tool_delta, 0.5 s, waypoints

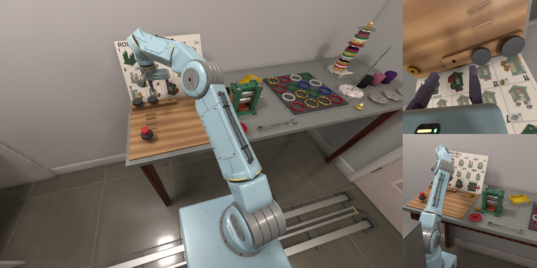R -224 431 624, 0 100 -1, -99 0 -12, 61. Base. Camera 557, 0 78 63, 100 0 0

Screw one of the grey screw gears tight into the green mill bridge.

R488554533500499470500
